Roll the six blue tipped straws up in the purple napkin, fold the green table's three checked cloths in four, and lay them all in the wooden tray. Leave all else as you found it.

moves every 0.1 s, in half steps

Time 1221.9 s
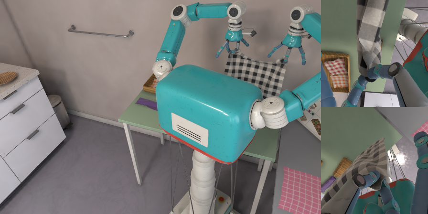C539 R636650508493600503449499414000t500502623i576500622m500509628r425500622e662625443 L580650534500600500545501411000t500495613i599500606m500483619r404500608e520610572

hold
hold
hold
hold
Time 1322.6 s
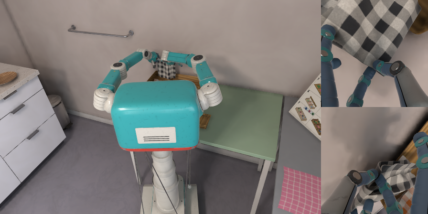C539 R507726669521561577445572458000t500498622i575500622m500508624r425500622e545685575 L479727682547561564459579455000t500506623i575500622m500493623r424500622e421690583

R501502496 L498500496
R499508494 L498506496
R499514494 L498512496
R498518493 L498516493
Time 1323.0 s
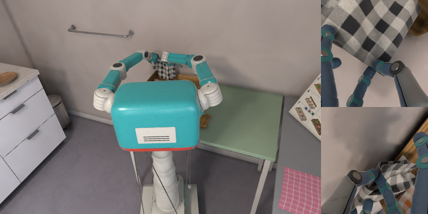C539 R506729669521561577445572458000t500498622i575500622m500508624r425500622e545686575 L479729681547561564459579455000t500506623i575500622m500493623r424500622e420691583

R496518492 L495518491500500503500
R494518488499498502500 L494518488e482500501
R492516481497498500500 L492514481497500500500e470494502
R493510477496500502500 L491510475496500502500e466492504
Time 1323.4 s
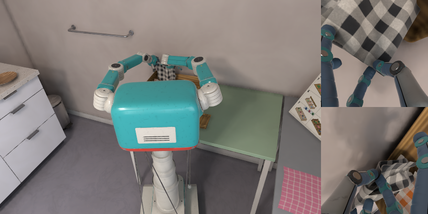C539 R505733666520562576445571457000t500498622i575500622m500508624r425500622e546688575 L478734679546562564458578455000t500506623i575500622m500493623r424500622e415691584

R490508474496500502500 L488508473496500502500e463490502
R488508473496500502500 L488508473496500502500
R488508473496500502500 L488508473495500504500
R490508474495500504500 L488508473493502502500
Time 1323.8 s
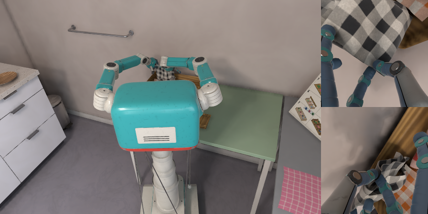C539 R503736661519564574444569455000t500498622i575500622m500508624r425500622e547688575 L475736674545565562456576452000t500506623i575500622m500494623r424500622e408688584

R490508474493502502500 L490508474494502501500
R490508474494500501500 L490508474496500502500
R490510474496500502500 L490510474495500504500
R491510475495500504500 L490508474495500504500
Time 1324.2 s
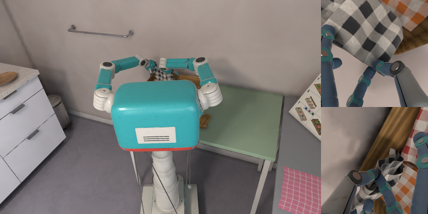C539 R500738656518568571442566452000t500498622i575500622m500508624r425500622e548689575 L473739668544568559455573449000t500506623i575500622m500494623r424500622e402687584

R490508474495500504500 L490510474493500502500
R490510474493500502500 L488510476493500502500
R491512475493500502500 L488512476493500502500
R490512477493500502500 L491512475493500502500
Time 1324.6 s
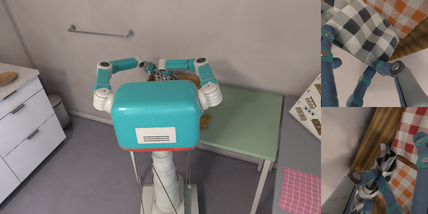C539 R498742650516571568441562449000t500498622i575500622m500508624r425500622e549690575 L471742663543571555454570446000t500506623i575500622m500494623r424500622e398687583

R490512477493500502500 L491514475493500502500
R490514474492500504500 L490514477495500504500e488496499
R491514475492500504500e503502500 L490514477494500505500e491492498
R492512478493500502500 L492512478492500504500
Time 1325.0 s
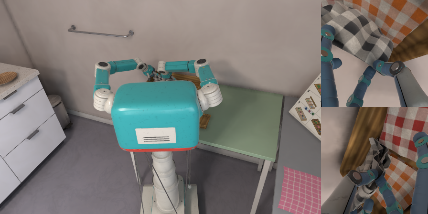C539 R496746645514576564439558445000t500498622i575500622m500508624r425500622e549691575 L468746658541575552452566442000t500506623i575500622m500494623r424500622e395686583

R490510480494500505500 L492510478492500504500
R492514478492500504500 L490512477492500504500
R495510481492500504500 L490510480490500503500
R492510478491500505500 L492510481490502503500
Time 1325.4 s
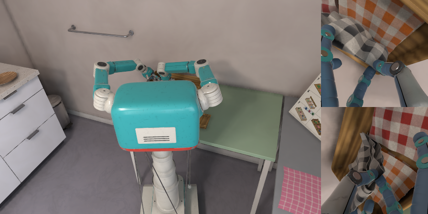C539 R494749641512580559438553442000t500498622i575500622m500508624r425500622e550692575 L466749654539579547450561438000t500506623i575500622m500494623r424500622e394686582

R492510481489500504500 L492510481491502505500
R493510482490500503500 L492510481491500505500
R493510482492500504500 L493510482492500504500
R493508482492500504500 L494508485493500502500
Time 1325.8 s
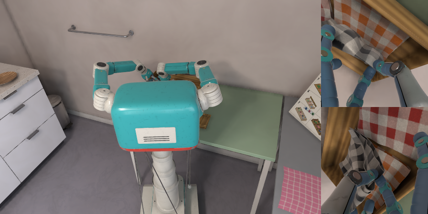C539 R492752637509584554436546439000t500498622i575500622m500508624r425500622e550694575 L465752650536584541448555435000t500506623i575500622m500494623r424500622e393686582

R495506486 L494506488493500502500
R497502490496500502500 L497502490496500502500
R499500494 L499500494499500502500
hold
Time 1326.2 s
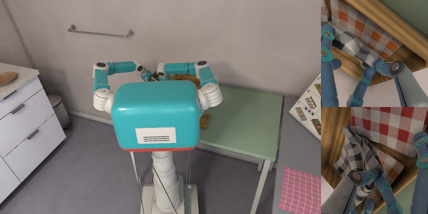C539 R491753635508586551435543437000t500498622i575500622m500508624r425500622e550695574 L464754648535585538447552433000t500506623i575500622m500494623r424500622e393686582

L500496497
hold
hold
hold
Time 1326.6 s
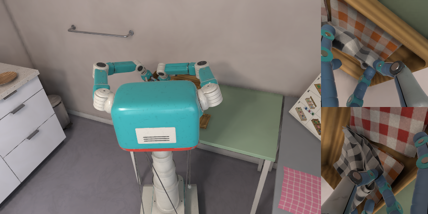C539 R491753635508586551435543437000t500498622i575500622m500508624r425500622e550695574 L464754648535586538447552433000t500506623i575500622m500494623r424500622e392686582

hold
L498498499497500500500
R500500497497500500500 L500500497496500502500
R500502497494500501500 L500502497495500504500
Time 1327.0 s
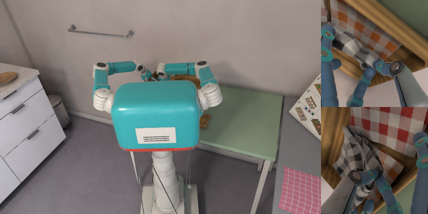C539 R491753635508586550435543437000t500498622i575500622m500508624r425500622e550695574 L464754648535586537447551432000t500506623i575500622m500494623r424500622e393687582

R500502497493502502500 L500502497495500504500
R500502497493502502500 L500502497495498504500
R498504496493500502500 L500502497494498505500
R498504496492500504500 L500502497494500505500
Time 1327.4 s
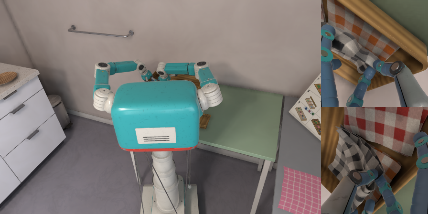C539 R491755635507589546434539435000t500498622i575500622m500508624r425500622e549696574 L463755648532589534446546430000t500506623i575500622m500494623r424500622e395687583

R500502497492500504500 L500504497492500504500
R500502497493500502500 L500504497492500504500
R500504497493500502500 L498502496495500504500
R500504497493502502500 L498502496495498504500
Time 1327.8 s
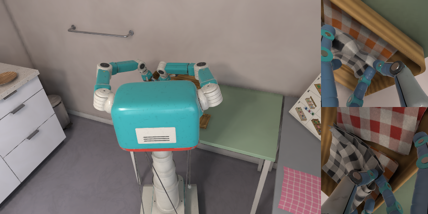C539 R490756635505592540433533433000t500498622i575500622m500508624r425500622e548697574 L463757647529592528445540427000t500506623i575500622m500494623r424500622e398688583

R500502497493502502500 L500504497494498505500
R500502497492500501500 L500504497492500504500
R500504497492500501500 L500502497492500504500
R498504496493500502500 L500504497494500505500
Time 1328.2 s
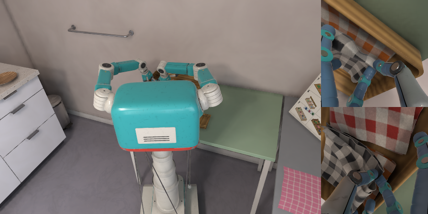C539 R490758634504594534432528432000t500498622i575500622m500508623r425500622e547698574 L463758647525594523444534424000t500506623i575500622m500494623r424500622e401689584

R498504496492500504500 L500502497494500505500
R500502497493500502500 L500502497495500504500
R500502497494502501500 L500502497496500502500
R500500497496502502500 L498502496496498502500
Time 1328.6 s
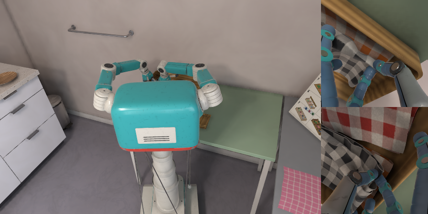C539 R490759634502596529432523431000t500498622i575500622m500508623r425500622e546698574 L463760647523595519443529423000t500506623i575500622m500494623r424500622e404690584

hold
R501498498 L501498498499500502500
hold
hold
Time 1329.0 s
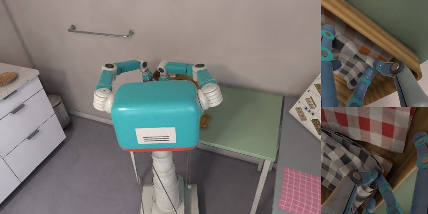C539 R490759634502596528431522431000t500498622i575500622m500508623r425500622e546699574 L463760646522596518443527422000t500506623i575500622m500494623r424500622e405690584

Lm500531475
Rt500514489i504500498m500475481r496500498 Lt500484488i504500498m500525481r496500498
Rt500499497i511500494m500492493r488500494 Lt500498496i512500494m500507493r489500494
Rt500485501i518500489m500508499r485500492 Lt500511500i515500491m500490500r484500491
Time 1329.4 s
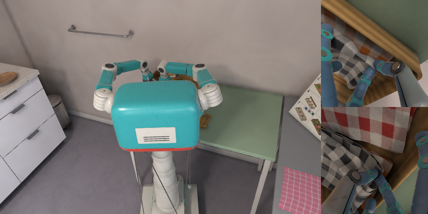C539 R490759634502596528431522431000t500497622i577500621m500508623r423500621e546699574 L463760646522596518443527422000t500507623i578500621m500494623r423500621e405690584

Rt500483501i514500491m500512500r485500489 Lt500513501i513500492m500486501r487500492
Rt500484502i510500493m500514502r490500492 Lt500513501m500484502r489500492
Rt500493500i504500497m500508501r492500493 Lt500506500i505500496m500492501r495500496
Rt500499500i505500496 Lt500501500
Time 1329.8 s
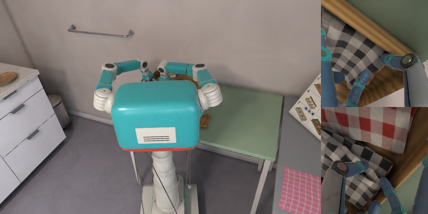C539 R490759634502596528431522431027t500479623i592500612m500520623r407500611e546699574 L463760646522596518443527422027t500521623i591500613m500480623r406500611e405690584

Ri506500495r497500497 L500496497i503500497r498500498
Rr497500497 Li503500497
Ri506500495 Li503500497
Lr498500498
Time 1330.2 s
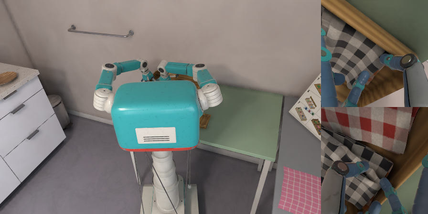C539 R490759634501596528432522430027t500480623i594500611m500520623r406500611e546699574 L463760646522596518443527422027t500520623i591500613m500480623r406500610e405690584

Ri505500495 Li504500497r497500497
Ri504500496m500499500
hold
Ri503500497 Li503500497r498500498
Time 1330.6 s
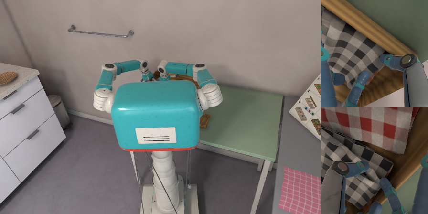C539 R490759634501596529432522430027t500480623i595500610m500520623r406500610e546699574 L463760646522596518443527422027t500520623i593500611m500480623r406500610e405690584

Li503500497
hold
hold
R498490499i504500496 L500490497
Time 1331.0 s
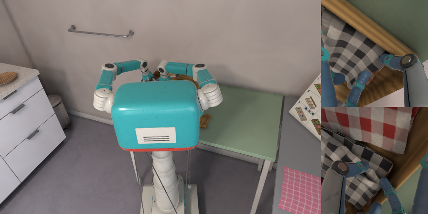C539 R490759634502596528432522430026t500480623i595500610m500519623r406500610e546699574 L463760646522596518443527422027t500520623i594500611m500480623r406500611e405690584

R500482500 L500482497
R502474501i504500495 L500472500
R508468503i504500496 L500468500e502478501
R511464506499504502500i501500499 L497464500499502502500
